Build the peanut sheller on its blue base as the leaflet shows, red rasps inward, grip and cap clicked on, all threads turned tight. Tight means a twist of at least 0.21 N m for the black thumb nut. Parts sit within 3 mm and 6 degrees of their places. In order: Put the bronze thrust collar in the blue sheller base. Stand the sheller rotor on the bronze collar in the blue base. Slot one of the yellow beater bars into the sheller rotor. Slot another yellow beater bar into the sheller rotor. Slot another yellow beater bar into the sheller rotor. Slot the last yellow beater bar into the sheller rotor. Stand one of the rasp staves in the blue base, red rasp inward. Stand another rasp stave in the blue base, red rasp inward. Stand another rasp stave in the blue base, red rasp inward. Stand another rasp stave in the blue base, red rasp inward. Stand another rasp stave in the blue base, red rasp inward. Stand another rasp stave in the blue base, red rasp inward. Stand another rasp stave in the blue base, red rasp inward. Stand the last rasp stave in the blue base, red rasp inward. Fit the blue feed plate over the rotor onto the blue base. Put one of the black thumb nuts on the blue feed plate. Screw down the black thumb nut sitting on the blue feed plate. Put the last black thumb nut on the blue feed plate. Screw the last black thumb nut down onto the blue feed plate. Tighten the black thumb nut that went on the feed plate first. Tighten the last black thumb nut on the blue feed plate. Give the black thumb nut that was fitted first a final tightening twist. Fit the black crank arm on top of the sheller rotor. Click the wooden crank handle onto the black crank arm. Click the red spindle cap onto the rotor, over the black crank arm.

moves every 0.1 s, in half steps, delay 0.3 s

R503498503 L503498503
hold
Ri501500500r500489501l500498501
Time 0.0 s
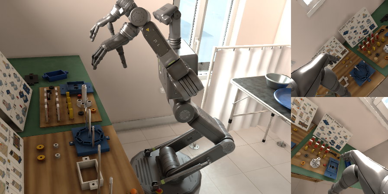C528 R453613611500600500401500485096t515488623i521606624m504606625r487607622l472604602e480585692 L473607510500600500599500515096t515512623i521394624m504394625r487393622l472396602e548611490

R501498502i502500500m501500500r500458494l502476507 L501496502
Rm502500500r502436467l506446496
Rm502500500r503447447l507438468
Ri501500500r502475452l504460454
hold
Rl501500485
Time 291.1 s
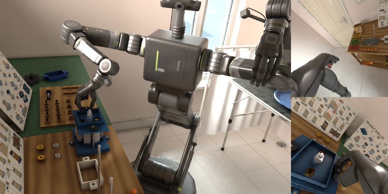C528 R444671530500600500402500481020t513529624i524564625m506563625r491540560l479540555e416601591 L596584459500600500540500592096t515512623i521394624m504394625r487393622l472396602e644600502

hold
R498498501500504500500r499501499l500501499
Re503494497
Rt507532488m499485494r499501499
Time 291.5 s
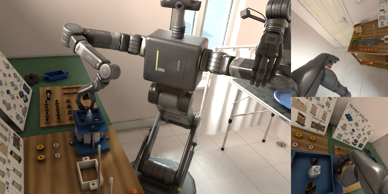C528 R444671530500600500402500520020t513529624i524563625m506563625r491541557l479540552e419602581 L596584459500600500540500591096t515512623i521394624m504394625r487393622l472396602e644600502

hold
hold
Rt504517495i498492498m500492497
Rt499500500i500499500m501500500
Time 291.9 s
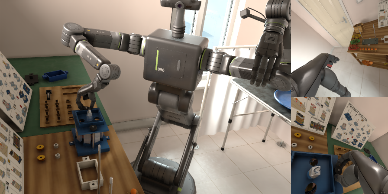C528 R444671530500600500402499520020t513528624i524563625m506563625r490542556l478541552e419601580 L596584459500600500540500591096t515512623i521394624m504394625r487393622l472396602e644599502

Rt500499500i500501500m501501500
Rt500499500i500501500m500502500
Rt500499499i500502499m500502499
Rt500498499i500503499m500503499
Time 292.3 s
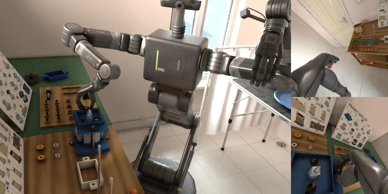C528 R444670530499600500402499520022t513527624i524564625m506564625r490542556l478541551e419601580 L596584459500600500540500591096t515512623i521394624m504394625r487393622l472396602e644599502

Rt501495500i500506500m500507500r500500503l500499502
Rt502496501r500499504l500498505
Rr501497505
Rt502500500r500499506
Rl501500502
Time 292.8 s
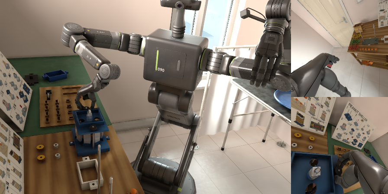C528 R444670530500600500402500520029t513524624i524568624m506568625r490542557l478541552e419601580 L596584459500600500540500591096t515512623i521394624m504394625r487393622l472396602e644599502

Rr500501503l501500502
R499500503500476500500r500500502
R499500503500436500500r500500502l500500502
R499498504502406499500e476496573
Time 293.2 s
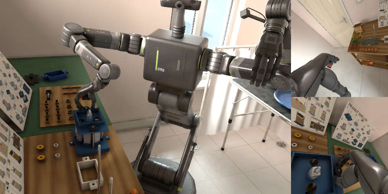C528 R444670530500600500402500520035t515522624i524571625m506572625r490540564l478539557e419601580 L596584459500600500540500591096t515512623i521394624m504394625r487393622l472396602e644599502

R499498504500394500500
R499498504500412500500
R499498504498452501500
hold
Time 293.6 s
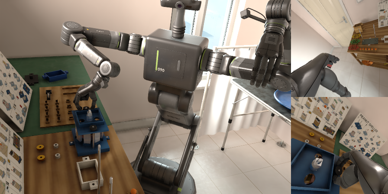C528 R444671530500600501401500483035t516522624i524571625m506572625r490540566l478539559e416601588 L596585459500600500540500591096t515512623i521394624m504394625r487393622l472396602e644599502

hold
Rt500504500i500496500m500495500
hold
Ri500496500
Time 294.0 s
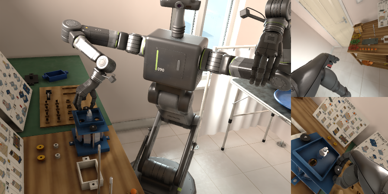C528 R444670531499600500416500446035t515522624i524571625m506572625r490540566l478539559e414602600 L595584459500600500540500591096t515512623i521394624m504394625r487393622l472396602e644599502

Rt500503500i500496500m500495500
Rt499503500i500496500m500495500
Rt499498500i500496500
Ri499501500
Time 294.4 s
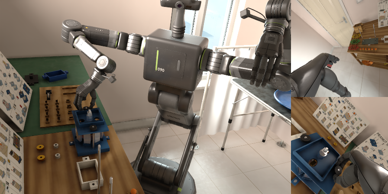C528 R444670530499600500416500446027t516525624i524568625m506567625r490540566l478539559e413602601 L596584459500600500540500591096t515512623i521394624m504394625r487393622l472396602e644599502

Rt501512497i499495499m500495498r500500499l501500499
Rt502525492i498489496m500490495r500500497l501500497
Rt503529490i498486495m500487494
R500498500500516500500r500500497
R500498500500542500500t503527491i498486496r500500497l501500498e512488449
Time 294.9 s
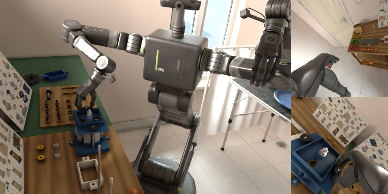C528 R444670530499600500416500446024t515525624i524565625m506563625r490540566l479539559e413602601 L596584459500600500540500591096t515512623i521394624m504394625r487393622l472396602e644599502

R500498500500564500500t503528490m499487494l501501498
R500498500500572500500t504530489i498485495m499486494r500500497l500501498
R500498500500574500500t505531487m499485493r500500497l500500498e523498431
R500498500500574500500l500500498
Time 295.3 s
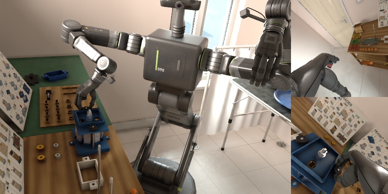C528 R444671531500600500410500457020t514528624i524564625m507562625r490540563l479539556e414602596 L596584459500600500540500591096t515512623i521394624m504394625r487393622l472396602e644599502

R500498500500558500500r500501497l500501498
R500498500500530500500
hold
Rt507531488i497485494r500501499l500501499
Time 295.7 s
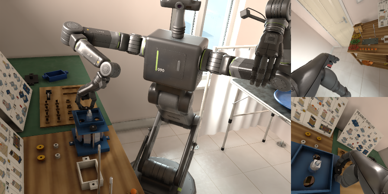C528 R444671531500600500400500507020t513528624i524563625m507562625r490540559l479540553e418601583 L596584459500600500540500591096t515512623i521394624m504394625r487393622l472396602e644600502

R498498501500500500500
Rt506524492i498488496m499488495
Rt501508498i499496499m499496499
Rt499500500i500501500m500501500r500499500l500499501
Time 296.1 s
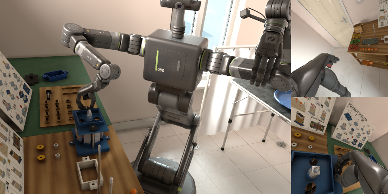C528 R444671531500600500402500520020t513529624i524563625m507563625r490541557l479541552e419602581 L596584459500600500540500591096t515512623i521394624m504394625r487393622l472396602e644600502

Rt499499500i500501500m500501500
Rt500499500i500502500m501502500
Rt500498500i500502500m500502500
Rt500495500i500505500m500506500r500500502l501500501
Rt501495500i500505500m500508500r500500504l500500502
Rt502497500m500506500l501499505
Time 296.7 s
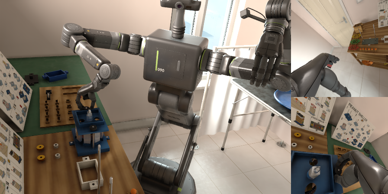C528 R444670530500600501402499520024t513526624i524566625m507564625r491541557l478541552e419601581 L596584459500600500540500591096t515512623i521394624m504394625r487393622l472396602e644600502

Rr500500506
Rl500500503
Rr500500504l500500502
R499498503500492500500l500500502
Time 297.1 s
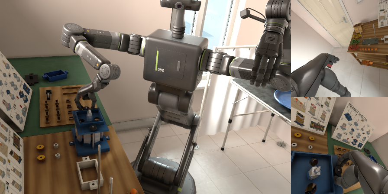C528 R444670530500600500402499520035t514521624i524571625m507572625r491540560l478540554e419601581 L596584459500600500540500591096t515512623i521394624m504394625r487393622l472396602e644600502

R498498501500458500500e489494529
R498500501500418500500
R499498504499396498500l500499501e475500589
R500498506499398498500
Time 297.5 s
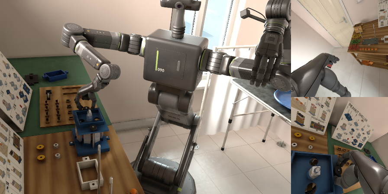C528 R444671530499600501402499518036t515521624i524571625m507572625r491540565l479540558e419601581 L596584459500600500540500591096t515512623i521394624m504394625r487393622l472396602e644600502

R501498504500432500500i500501500
hold
hold
Rt500502500i499498500m500497500
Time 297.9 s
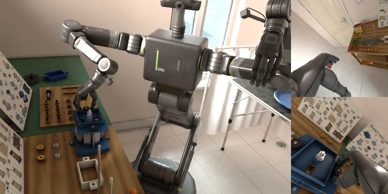C528 R444670530500600501409500458036t515521624i524571625m507572625r491540566l479539560e414601596 L596584459500600500540500591096t515512623i521394624m504394625r487393622l472396602e644599502

Rt500504500i499495500m500495500
hold
Rt500503500i500496500m500495500
Rt500503500i500496500m500495500
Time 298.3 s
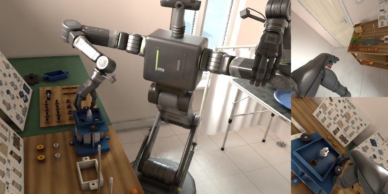C528 R444671530499600501416500446035t515522624i524572625m507572625r491540566l478539560e414602600 L596584459500600500540500591096t515512623i521394624m504394625r487393622l472396602e644599502

Rt500503500i500496500m500495500
Rt500500501i500496500m500495500
Rt500506499i500498499m499497499
Rt502519494i499492497m499492496r499500498l501501498
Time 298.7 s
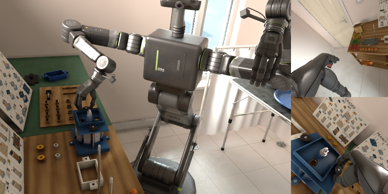C528 R444670530500600501415500447026t515525624i523566625m507566625r491540566l478539560e414602600 L596584459500600500540500591096t515512623i521394624m504394625r487393622l472396602e644599502

Rt503531488i498487495m499487493r499500497
R501498502498504501500t504532487i498485495m499486493l501500497
R498498501498528501500t504531487i498483494m499484493r500500497l501500497
R498498501500554500500t504531488r500500497e516486440
R497498499500570500500l500500498
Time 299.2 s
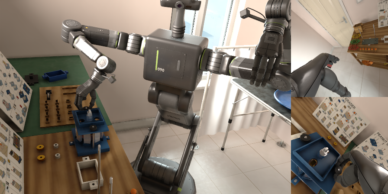C528 R444671530500600501415500447021t515528624i524564625m506563625r490540564l479540558e414602600 L596584459500600500540500591096t515512623i521394624m504394625r487393622l472396602e644599502

R497498499500574500500r500500497l500500498
R500498500500574500500
R498498501500568500500t505532487i497485495m500486494r500501497l500501498e522500446
R498498501501544502500
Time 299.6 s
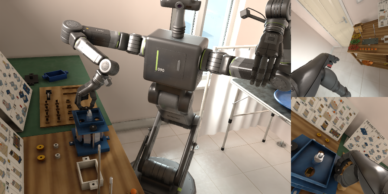C528 R444671530500600500402500481020t514528624i524563625m505562625r490540561l479540555e416601591 L596584459500600500540500592096t515512623i521394624m504394625r487393622l472396602e644600502

R498498501501520502500
Rt506531487i497484494m500485493r500501498l500501498
hold
hold
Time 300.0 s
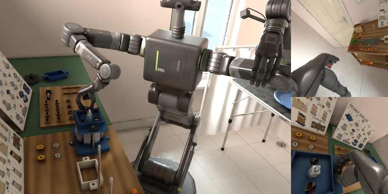C528 R444671530499600501402499519020t514528624i524564625m506563625r490541558l478540553e419601581 L596584459500600500540500591096t515512623i521394624m504394625r487393622l472396602e644600502

Rt503517495i499492498m499492497
Rt499500500i501500500m499500500r500500501l500499501
Rt499499500i500501500m500501500
Rt500499500i500502500m500502500
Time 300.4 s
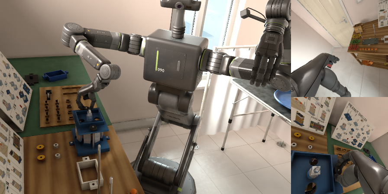C528 R444671530499600501402499520020t514528624i523564625m506563625r490542556l478541551e419601580 L596584459500600500540500591096t515512623i521394624m504394625r487393622l472396602e644600502

Rt500499500i500502500m500502500
Rt500498500i500503500m500503500
Rt501495500i500506500m500507500r500498503l501499503
Ri500505500r500497503l501499504
Rt502496500r500499506l501499503
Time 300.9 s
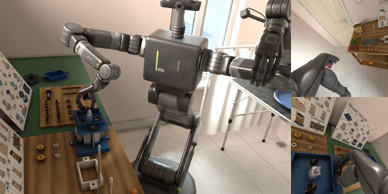C528 R444670530499600501402499520026t513525624i524566625m506565625r490542557l478540552e419601580 L596584459500600500540500591096t515512623i521394624m504394625r487393622l472396602e644600502

Rt502497500m501501500r500500504
Rl500500502
Rt501499500r500500502
R501498502499476498500r500500502
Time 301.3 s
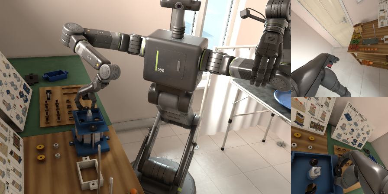C528 R444671530499600501402499520036t514521624i524572625m506572625r490539562l479539556e419601580 L596584459500600500540500591096t515512623i521394624m504394625r487393622l472396602e644600502

R501498502499436498500l500500502
R499498503500404500500t500500501r500500502e475498576
R499498503500392500500t500501500r500501501
R499498504500414500500l501500501
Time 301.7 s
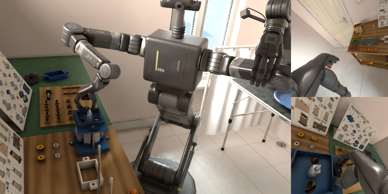C528 R444671530500600501400500509037t515520624i524572625m507572625r490540564l478539557e419601581 L596585459500600500540500591096t515512623i521394624m504394625r487393622l472396602e644600502

R499500504498456501500
R500498500498486501500
Rt499501500
Rt499504500i500496500m500495500
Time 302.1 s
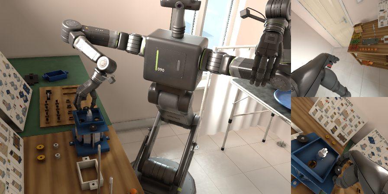C528 R444670531499600501414500448036t516521624i524572625m507571625r490540566l479539559e414602598 L596584459500600500540500591096t515512623i521394624m504394625r487393622l472396602e644599502

hold
Rt500504500i500495500m500495500
Rt500504500i500495500m500495500
Ri500495500m500495500
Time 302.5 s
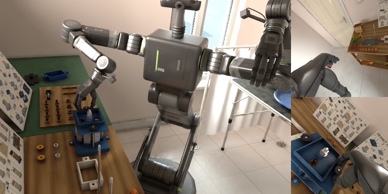C528 R444670530499600500416500446032t515523624i524570625m507569625r490540566l479539559e414602600 L596584459500600500540500591096t515512623i521394624m504394625r487393622l472396602e644600502

Rt500498500i500495500m500495500
Rt501505499i499498499m499497499
Rt502518495i499493497m499492496r500500498l500500498
Rt503531489i498488495m499487493r500500497
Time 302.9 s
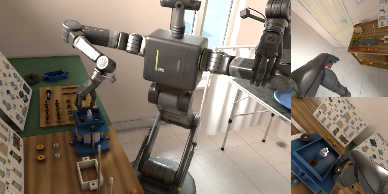C528 R444670530499600500416499446024t515525624i524565626m507564626r490540566l479539559e414602600 L596584459500600500540500591096t515512623i521394624m504394625r487393622l472396602e644599502

Rt504534487i498485495m499485493l501500497
R501498502500516500500r500500497
R498498501500542500500t504531488i497484495r500500497l501501498e510486454
R498498501500564500500m500485493l500500498
R498498501500572500500r499500497l500500498
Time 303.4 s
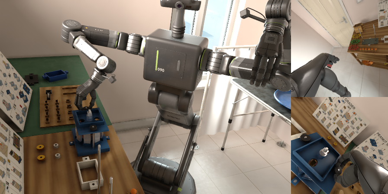C528 R444671530499600500416500446020t514528624i524564625m506563625r490540563l479539557e414603600 L596584459500600500540500591096t515512623i521394624m504394625r487393622l472396602e644599502

R500498500500574500500
R498498501500572500500r500500497l500501498e521502442
R498498501500556500500
R498498501500530500500
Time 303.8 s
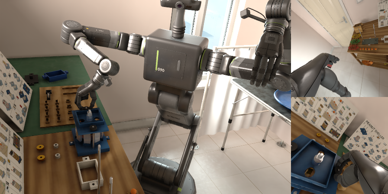C528 R444671530500600500402500481020t514528624i523564625m506562625r490540560l479539555e416601589 L596584459500600500540500591096t515512623i521394624m504394625r487393622l472396602e644599502

Rt504532487r500501498l500501498
hold
hold
Rt503525491i499488496m500489495
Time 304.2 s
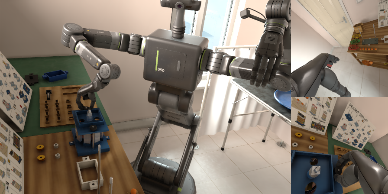C528 R444671530500600500402500520020t514528624i523563625m506562625r491540558l479540553e419602581 L596584459500600500540500591096t515512623i521394624m504394625r487393622l472396602e644600502

Rt501509498i500496499m500496499
Rt500499500i500501500m500501500r500500501l500500501
Rt500499500m500501500
Rt500499500i499502500m500502500
Rt500499500i500502500m500502500
Rt500496500i500506500m500507500r500500501l500499501
Rt501495500m500507500r500499502
Rt501496500r499501504l501497503
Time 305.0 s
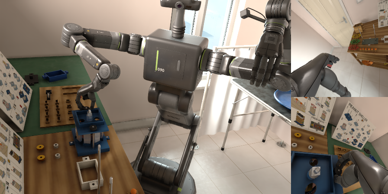C528 R444670530500600500402500520026t514525624i523565625m506565625r491541557l478541552e419602581 L596584459500600500540500591096t515512623i521394624m504394625r487393622l472396602e644600502

Rt501499500r499500504l501499505
Rt501501500i501501500r500500503l501499505
Rr500500502
R501500502500494500500r500500502
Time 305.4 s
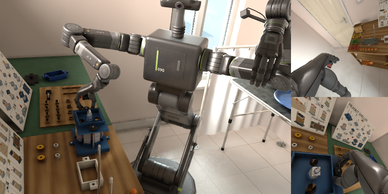C528 R444670530500600500402500520036t514521624i523571625m506572625r490541560l478539554e419602581 L596584459500600500540500591096t515512623i521394624m504394625r487393622l472396602e644600502

R501500502500458500500r500500502l500500502
R499498503500418500500r500500502e479494562
R499498504500396500500m501500500r500500502
R499498504500398500500
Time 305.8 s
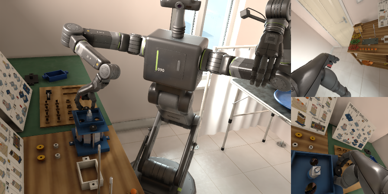C528 R444671530500600500401500516035t515522624i524572625m506572625r490541563l479539558e419602581 L596584459500600500540500591096t515512623i521394624m504394625r487393622l472396602e644600502

R499498504500432500500
hold
R500498500498494501500
Rt500502500i500498500m500497500
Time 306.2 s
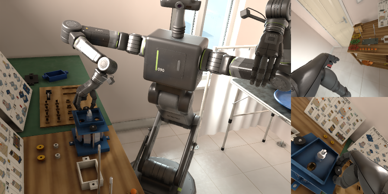C528 R444670530500600501413500451035t515522624i524572625m507572625r490541565l479539560e414602596 L596584459500600500540500591096t515512623i521394624m504394625r487393622l472396602e644599502

Rt500504500i500495500m500495500
Rt500504500m500495500
Rt500504500i500495500m500495500
Rt499499500i500495500m500495500
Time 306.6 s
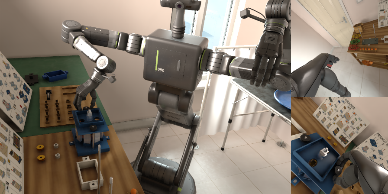C528 R444670530499600500416499446033t515523624i524571625m507570625r490541565l479539560e413603600 L596584459500600500540500591096t515512623i521394624m504394625r487393622l472396602e644600502

Ri500495500m500495500
R500500500i499500500m500495500
Rt500508499i499497499m499497499
Rt502521495i498491497m499492496r500500498l500501498
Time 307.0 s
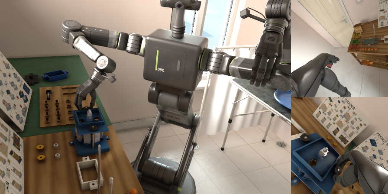C528 R444670530499600500416499446026t515525624i524565626m507564626r490541565l479539560e413603601 L596584459500600500540500591096t515512623i521394624m504394625r487393622l472396602e644599502

Rt503532489i498485495m499487493r500500497l501500497
R501498502500504500500t503528490i498486495e504490492
R501498502500528500500t504528490i498485495m499486494r500500497l501501497
R500498500500556500500i498484495r500500497l501500497
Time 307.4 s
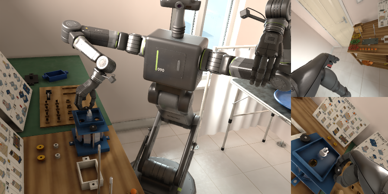C528 R444671530499600500416499446022t514527624i523564625m506563625r490541565l478539559e413603600 L596584459500600500540500591096t515512623i521394624m504394625r487393622l472396602e644599502

R500498500500570500500t504528490m500485494
R500498500500572500500t504529489r500500497l500500498e518494435
R500498500500574500500t505532487i497483493m500484492l500500498
R500498500500568500500i497483494r500501497
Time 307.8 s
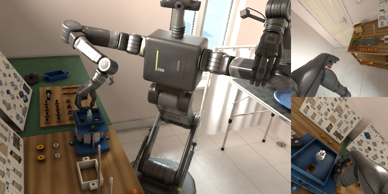C528 R444671530499600500405500469020t514528624i524563625m505562625r490541561l479540555e415601594 L596584459500600500540500592096t515512623i521394624m504394625r487393622l472396602e644600502

R500498500500544500500l500501498
R500498500500518500500t506532487
hold
Rr499501499l500501499
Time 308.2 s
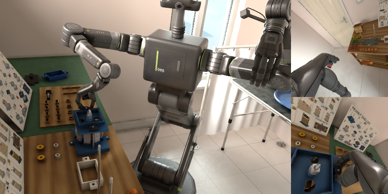C528 R444671530500600500401499516020t513528624i524562625m507562625r490541558l479539553e418601582 L596584459500600500540500591096t515512623i521394624m504394625r487393622l472396602e644600502

hold
Rt503517495i498491497m499492496
Rt499500500i500499500m500499500r501499501l500499501
Rt500499500i500501500m500501500
Rt500499500i500502500m500501500
Rt500499500i500502500m500502500
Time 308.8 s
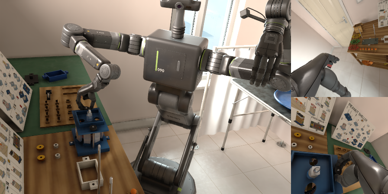C528 R444671530499600501402499520021t513527624i525563625m506563625r490542556l478541551e419602581 L596584459500600500540500591096t515512623i521394624m504394625r487393622l472396602e644600502

Rt500498500i500503500m500502500
Rt501494500i500507500m500508500r500499502l501500502
Rt502495500i499506500m500509499r500498503l501499504
Rt502498500m500506500r499499506l500499503
Rm500501500r499500504l501498503
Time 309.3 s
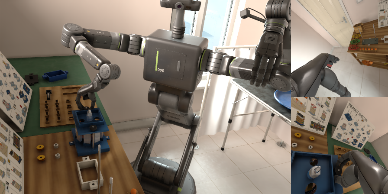C528 R444670530500600500402499520027t513524624i525566626m506566626r491541557l478540552e419602581 L596584459500600500540500591096t515512623i521394624m504394625r487393622l472396602e644600502

Rl500499503
Rt501501500r500500502l500500502
R499500503500478500500r500500502l500500502
R499500503500438500500r500500502e485492543
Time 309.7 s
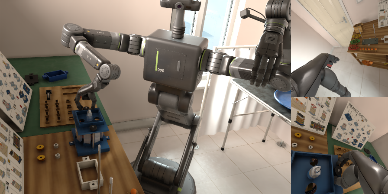C528 R444670530500600500402499520036t514521624i524572626m506573625r490540563l479538556e419602580 L596584459500600500540500591096t515512623i521394624m504394625r487393622l472396602e644600502

R499500503499404498500l501500502
R499500504499392498500r500501501
R499498504500414500500l500501501e478506590
R499498504501454502500
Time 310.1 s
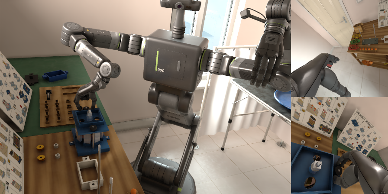C528 R444671530500600501400500493035t515522624i524572626m506572625r490540565l479538559e418601584 L596584458500600500540500591096t515512623i521394624m504394625r487393622l472396602e644600502

hold
R501500497500498500500
Rt500504500i500494500m500495500
hold
